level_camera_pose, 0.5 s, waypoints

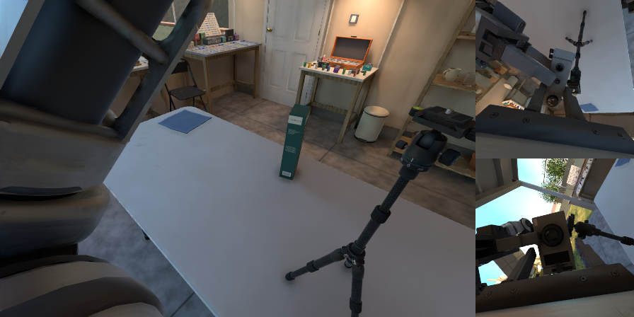R 317 83 154, -94 -3 34, 13 88 46, 77. L 292 43 165, 14 88 46, -99 15 1, 34. Base. Camera 623, 0 61 79, 100 0 0
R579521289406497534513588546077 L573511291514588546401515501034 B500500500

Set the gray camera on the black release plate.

R584521287406497534514588546084 L573511291514588545401515500028
